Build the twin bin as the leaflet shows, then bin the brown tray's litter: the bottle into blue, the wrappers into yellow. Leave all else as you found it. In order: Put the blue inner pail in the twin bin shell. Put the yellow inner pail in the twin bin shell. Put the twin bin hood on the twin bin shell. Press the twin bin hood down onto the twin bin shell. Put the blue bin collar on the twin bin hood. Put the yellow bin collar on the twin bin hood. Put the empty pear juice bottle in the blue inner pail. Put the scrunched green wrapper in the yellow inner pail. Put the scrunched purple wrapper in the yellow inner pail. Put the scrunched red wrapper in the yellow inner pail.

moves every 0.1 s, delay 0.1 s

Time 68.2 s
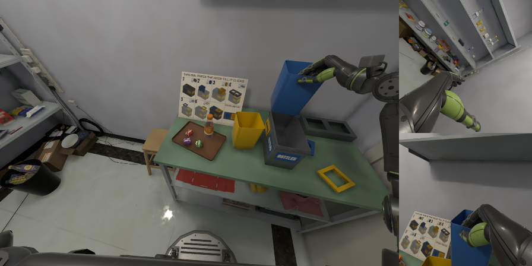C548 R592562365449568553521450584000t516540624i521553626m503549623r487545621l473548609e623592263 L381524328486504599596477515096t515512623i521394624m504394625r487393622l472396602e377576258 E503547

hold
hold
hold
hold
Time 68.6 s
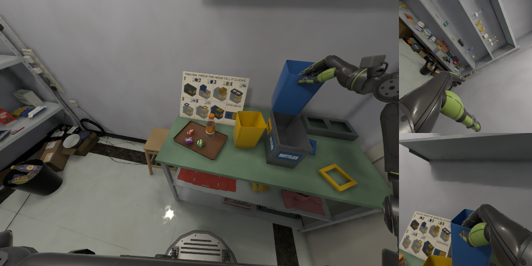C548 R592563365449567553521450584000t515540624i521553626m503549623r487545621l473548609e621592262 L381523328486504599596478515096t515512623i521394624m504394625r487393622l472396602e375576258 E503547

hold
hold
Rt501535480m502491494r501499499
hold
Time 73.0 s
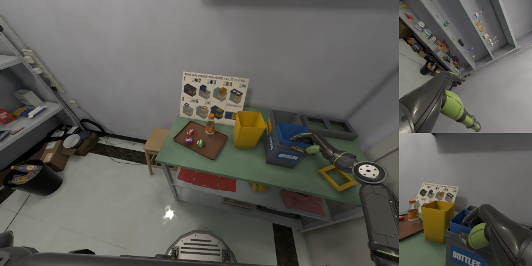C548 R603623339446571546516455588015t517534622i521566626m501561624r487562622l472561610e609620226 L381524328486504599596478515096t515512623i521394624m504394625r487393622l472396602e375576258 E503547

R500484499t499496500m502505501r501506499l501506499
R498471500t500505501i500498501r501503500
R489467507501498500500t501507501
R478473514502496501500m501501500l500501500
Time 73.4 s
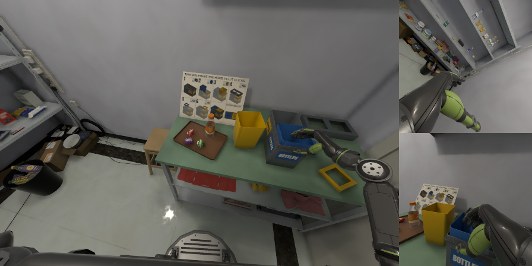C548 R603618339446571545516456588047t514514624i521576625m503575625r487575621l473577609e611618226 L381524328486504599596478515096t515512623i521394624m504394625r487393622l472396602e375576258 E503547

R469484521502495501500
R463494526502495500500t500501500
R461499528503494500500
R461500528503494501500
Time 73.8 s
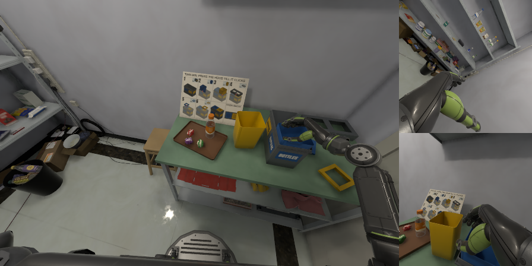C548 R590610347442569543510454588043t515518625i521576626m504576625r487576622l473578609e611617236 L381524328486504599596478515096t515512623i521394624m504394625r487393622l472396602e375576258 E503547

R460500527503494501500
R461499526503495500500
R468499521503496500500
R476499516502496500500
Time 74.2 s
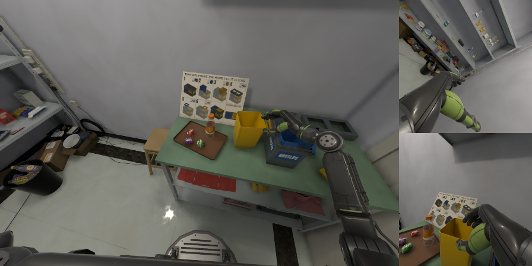C548 R573611359438567540502450587043t515518625i521576626m504576625r487576622l473578609e605619249 L381524328486504599596478515096t515512623i521394624m504394625r487393622l472396602e375576258 E503547

R488499508
hold
hold
hold
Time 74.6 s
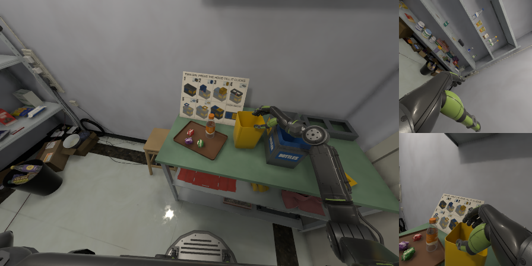C548 R566611364437567539499449586043t515518625i521576626m504576625r487576622l473578609e602619255 L381524328486504599596478515096t515512623i521394624m504394625r487393622l472396602e376576257 E503547

hold
R501500499
R502500499
hold
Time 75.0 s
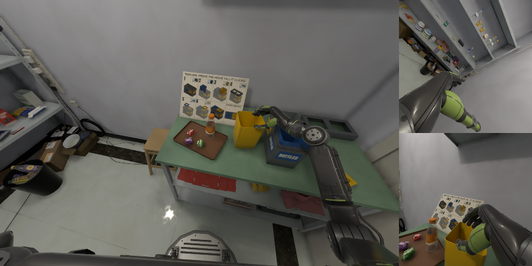C548 R566611364437567539499449586043t515518625i521576626m504576625r487576622l473578609e602619255 L381524328486504599596478515096t515512623i521394624m504394625r487393622l472396602e375576257 E503547

R501499499
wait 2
R494509499501501501500t500505500i500494500m500495500r500495500l500495500
R488519499
R489524499t500505500i500494500m500495500r500495500l500495500
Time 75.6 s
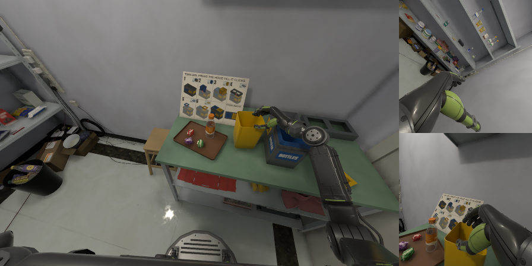C548 R565612364437566540500449586041t515519625i521574626m504575625r487575622l473577609e601620254 L381524328486504599596478515096t515512623i521394624m504394625r487393622l472396602e375576257 E503547

R494523499t500505500i500494500m500495500r500495500l500495500
R498522499t500505500i500494500m500495500r500495500l500495500
R500519499t500505500i500494500m500495500r500495500l500495500
R501510499t500505500i500494500m500495500r500495500l500495500
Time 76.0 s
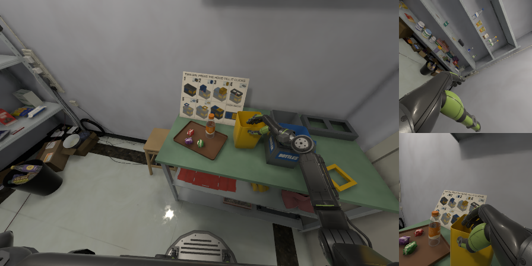C548 R562623364436566540500448586027t515525625i521566626m504568625r487568622l473570609e597624252 L381524328486504599596478515096t515512623i521394624m504394625r487393622l472396602e376576257 E503547

R501503499t500505500i500494500m500495500r500495500l500495500
Rt500505500i500494500m500495500r500495500l500495500
Rt500505500i500494500m500495500r500495500l500495500
Rt500505500i500494500m500495500r500495500l500495500
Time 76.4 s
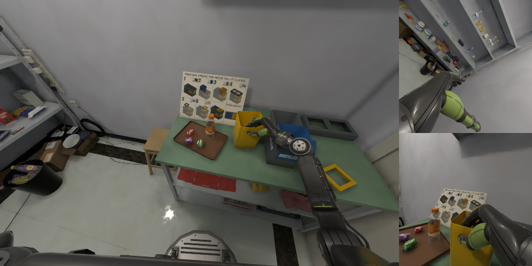C548 R562626364436566540500448586014t515531625i521559626m504561625r487561622l473564609e596624251 L381524328486504599596478515096t515512623i521394624m504394625r487393622l472396602e375576257 E503547

Rt500506500i500493500m500495500r500495500l500495500
Rt500506500m500495500r500495500l500495500
Rt500501499i500498499m500495500r500495500l500495500
Rt500510497i499492497m500498499r500492500l500492500
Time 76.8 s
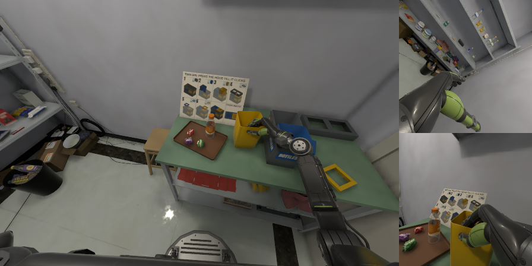C548 R562626364436566540500448586005t515535626i521555627m504555626r487555622l473557609e596624251 L381524328486504599596478515096t515512623i521394624m504394625r487393622l472396602e375576257 E503547

Rt502526490i498484494m500496497
Rt504539481i498477490m500493495
Rt505541477i498473487m501492495
Ri498471486m501493497
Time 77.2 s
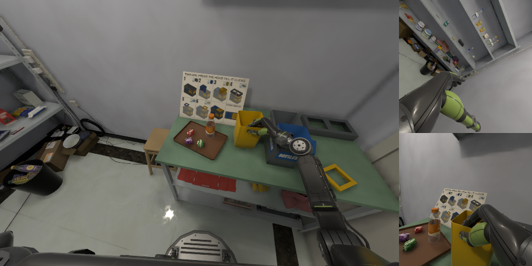C548 R562626364436566540500449586000t516539624i520554627m504550623r487548622l473550609e596624251 L381524328486504599596478515096t515512623i521394624m504394625r487393622l472396602e375576257 E503547

Rl500499500
Rm500492496
R500496499
R500482499r501494497
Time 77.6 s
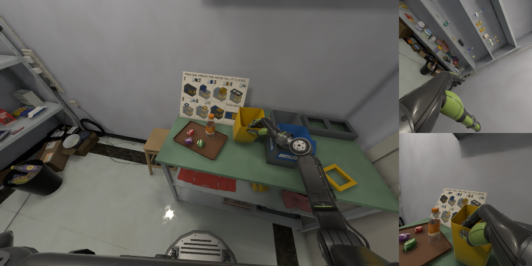C548 R562626364436566540500449586000t516540624i522553626m505550624r487548622l473549609e596624251 L381524328486504599596478515096t515512623i521394624m504394625r487393622l472396602e375576257 E503547

R501468498
R501463498
R501468499
R500481499
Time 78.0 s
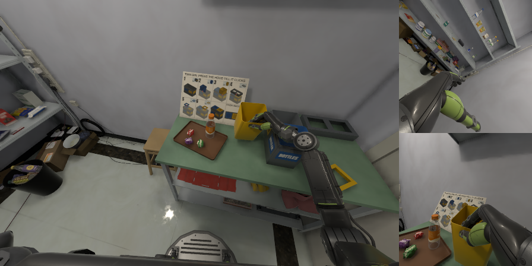C548 R562615363436566540500449586000t516540624i522553626m505550623r487546621l473548609e599622253 L381524328486504599596478515096t515512623i521394624m504394625r487393622l472396602e375576257 E503547

hold
hold
Rt504538478r501497499
R502496499501501500500
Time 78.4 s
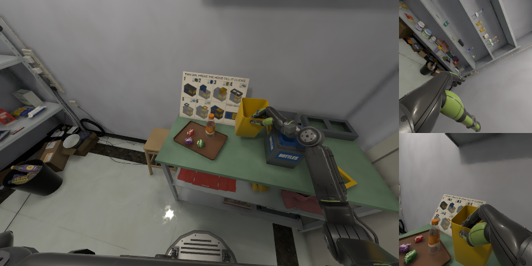C548 R562611364436566540500449586000t516540624i522553626m505550623r487546621l473548609e600620255 L381524328486504599596478515096t515512623i521394624m504394625r487393622l472396602e375576257 E503547

R504484500500506500500
R505470502500512501500e495501507
R507460503500515502500e490502513
R508455503499517502500e487499520
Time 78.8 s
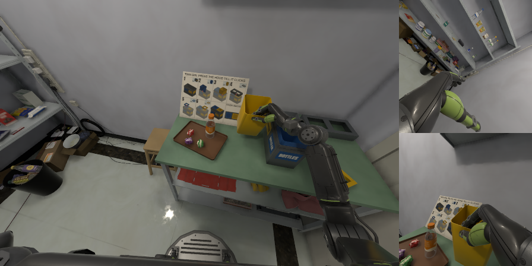C548 R563605364440566545508449586000t516540624i522553626m505550623r487546622l473548609e599620256 L381524328486504599596478515096t515512623i521394624m504394625r487393622l472396602e375576257 E503547

R508454504499518501500
R509455505499519502500
R511461507499518502500
R513467508499518502500
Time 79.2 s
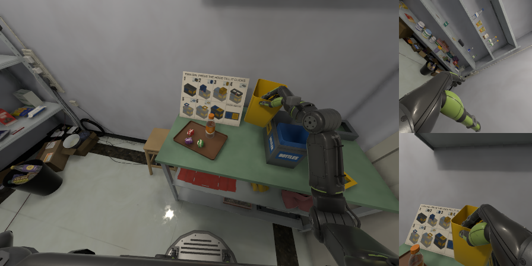C548 R567586367452566558532452581000t516540624i522553626m505550623r487546622l473548609e593619265 L381524328486504599596478515096t515512623i521394624m504394625r487393622l472396602e375576257 E503547

R515475510499518501500
R517480512499518501500
R520486515498519502500
R521491516499518502500t503538479m500492495r501497498
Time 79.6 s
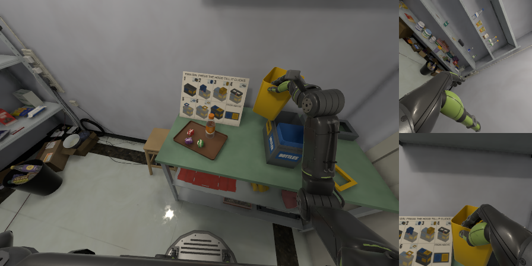C548 R574574373467566567554455571000t516540624i522553626m505550623r487546622l473548609e587614276 L381524328486504599596478515096t515512623i521394624m504394625r487393622l472396602e375576257 E503547

R523495517499518501500
R524498518499519501500
R524500518499519502500
R524501519499518502500
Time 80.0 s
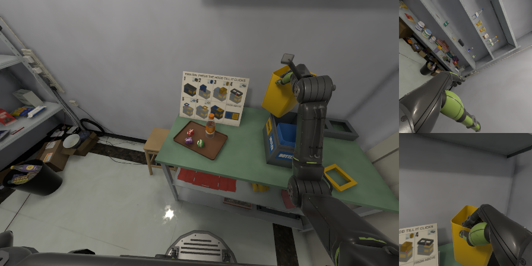C548 R583572381484567572573458555000t516539624i522553626m503549623r487546621l473548609e582610284 L381524328486504599596478515096t515512623i521394624m504394625r487393622l472396602e375576257 E503547

R525501519499518501500e493484516
R525502520498518501500
R525502519498518502500
R523502517499519502500e496476516
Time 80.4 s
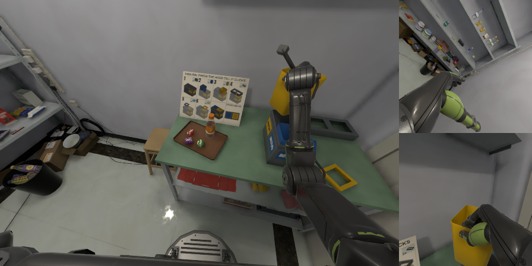C548 R594574390502569572586462534000t516539624i522553626m503549623r487546621l473548609e578603291 L381523328486504599596478515096t515512623i521394624m504394625r487393622l472396602e375576257 E503547

R518503511499519501500e500477513
R514504504499518501500e497480513
R508505497499518502500e495485510
R503506491498518502500e496487507
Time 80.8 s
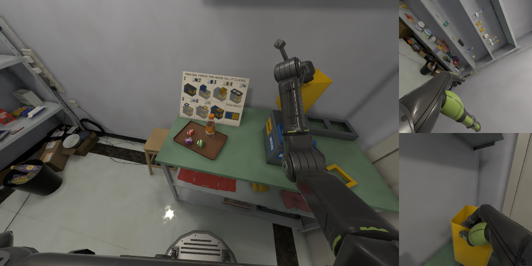C548 R603576395520571567593464510000t516539624i522552626m503549623r487546621l473548609e576594296 L381524328486504599596478515096t515512623i521394624m504394625r487393622l472396602e375576257 E503547

R501505488498515501500e495491505
R500504489499511501500e493495504
R499502493500506501500e495497503
R500500497500502500500
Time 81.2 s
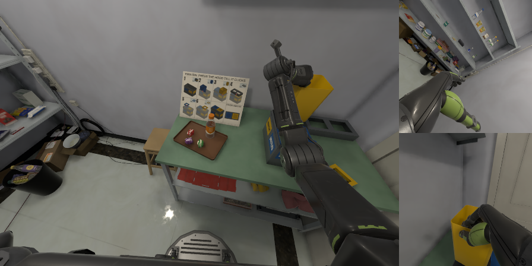C548 R604578391533573560594466490000t516539624i522552626m503549623r487546621l473548609e574590298 L381524328486504599596478515096t515512623i521394624m504394625r487393622l472396602e376576257 E503547

Rt502538479
R501499498499500500500
R501499498
R501501499
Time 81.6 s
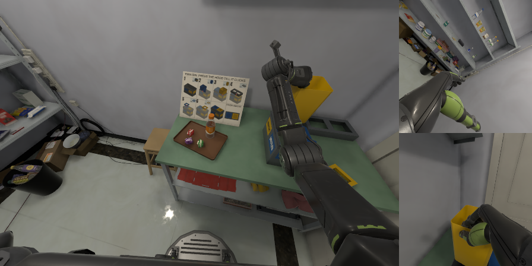C548 R603579391534573559593467488000t516539624i522552626m503549623r487546621l473548609e574590299 L381524328486504599596478515096t515512623i521394624m504394625r487393622l472396602e375576257 E503547

R499510499499500501500
R498522498
R499533498499499501500
R501540498
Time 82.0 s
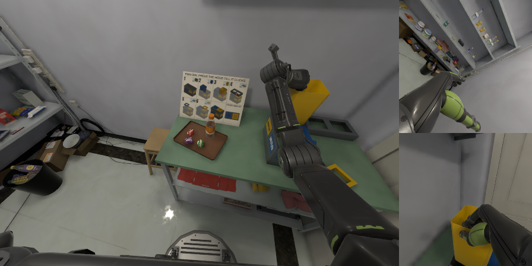C548 R603584391533574558594468488000t516539624i522552626m503549623r487546621l473548609e573592298 L381524328486504599596478515096t515512623i521394624m504394625r487393622l472396602e376576257 E503547

R501544498500500500500
R501545498
R500542499
R501537499
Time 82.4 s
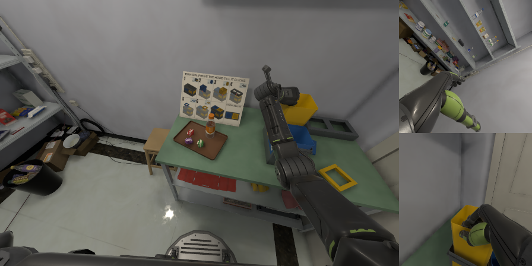C548 R602603390532575558594468489000t516539624i522552626m503549623r487546621l473548609e572601293 L381524328486504599596478515096t515512623i521394624m504394625r487393622l472396602e375576257 E503547

R501532498
R501527498
R500523498
R500517499
